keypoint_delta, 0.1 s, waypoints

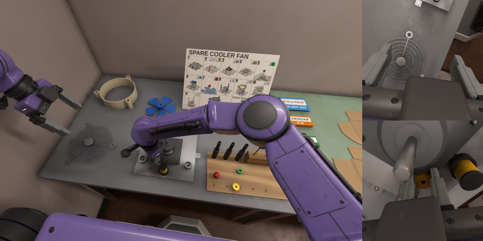R -113 644 279, 0 100 0, 65 0 -76, 25. L -348 410 308, 38 93 1, 3 -1 -100, 94. Base. Head 8 54. Camera 683, 0 81 59, 100 0 0

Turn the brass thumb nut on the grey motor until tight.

R500500501515500496486500502 L500500500501500501499500501 E499500
